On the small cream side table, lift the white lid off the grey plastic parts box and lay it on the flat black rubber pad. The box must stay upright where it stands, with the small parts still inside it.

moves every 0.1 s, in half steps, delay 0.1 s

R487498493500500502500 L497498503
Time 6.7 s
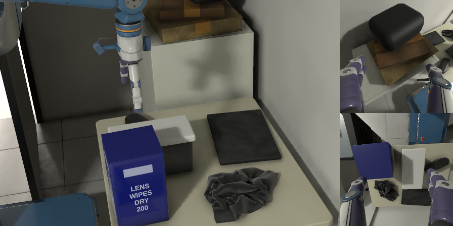C531 R467660542497600498480502598126t500425646i512574647m488574647e392578514 L470631708566573483466509406126t500575645i512426647m488426647e358544714

R486498497502484500500
R500502510505456495500
R511506523504428489500
R518510530503408484500 L495496505
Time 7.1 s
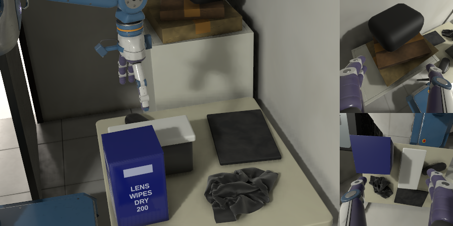C531 R468661544499600499460501592126t500425646i512574647m488574647e392578514 L470632708566573483466509406126t500575645i512426647m488426647e358544714

R520512533500396482500
R520516533496390481500
R518518530492390480500
R514522528490392479500 L493496503
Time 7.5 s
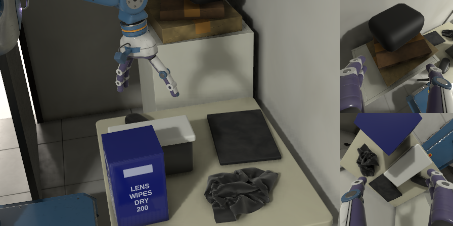C531 R476664553513599501406512531126t500425646i512574647m488574647e396572521 L470632708566573483466509406126t500575645i512426647m488426647e358544714

R511524525486392479500
R509524523482392478500
R506526520478392477500
R504530517474394476500
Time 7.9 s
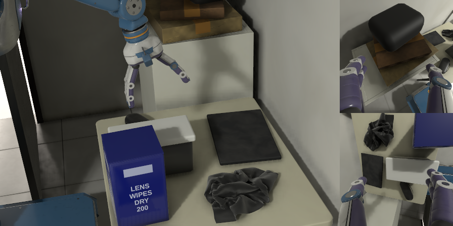C531 R481670559526596504415525455126t500425646i512574647m488574647e399572522 L470632708566573483466509406126t500575645i512426647m488426647e358544714

R501532515473396476500
R497536512469398475500
R496540509463402472500
R496548509458402468500
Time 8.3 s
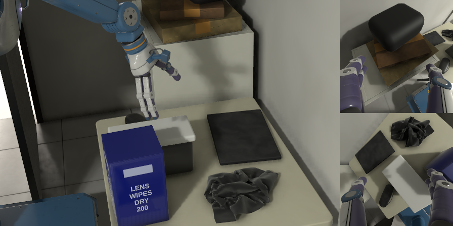C531 R483676563538592507465521409126t500425646i512574647m488574647e401575521 L470632708566573483466509406126t500575645i512426647m488426647e358544714

R493552505464424468500
R488556499478454469500
R487556495488474471500
R485548493495486476500
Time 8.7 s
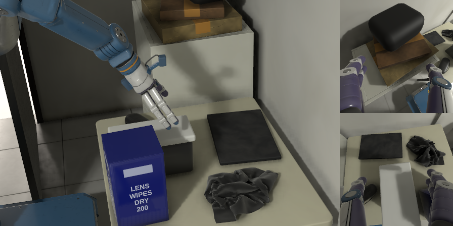C531 R484689566557582509516500401126t500425646i512574647m488574647e405587515 L470632708566573483466509406126t500575645i512426647m488426647e358544714

R484532490500494482500
R486514489
hold
hold
